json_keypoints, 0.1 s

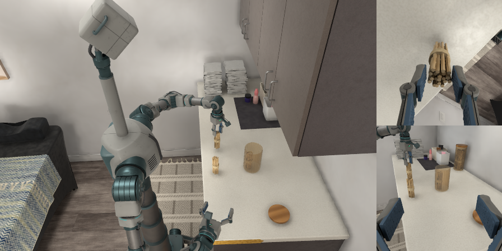R 380 -247 312, 40 91 -7, 91 -40 8, 96. L 429 384 163, 1 0 -100, -83 -56 -1, 36. Base. Camera 316 -912 1299, -4 77 -64, 100 -1 -7
{"right": {"points": [331.9, -356.7, 320.9, 327.2, -224.1, 307.6, 433.2, -270.1, 316.9]}, "left": {"points": [427.3, 384.1, 282.5, 405.4, 368.0, 162.3, 451.8, 399.4, 162.7]}, "base": [0.0, 0.0, 0.000]}

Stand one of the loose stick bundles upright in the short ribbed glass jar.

{"right": {"points": [331.9, -356.8, 320.7, 327.1, -224.3, 307.6, 433.2, -270.3, 316.9]}, "left": {"points": [448.9, 367.9, 330.2, 430.0, 358.0, 210.1, 469.7, 377.6, 210.4]}, "base": [0.0, -0.2, 0.000]}
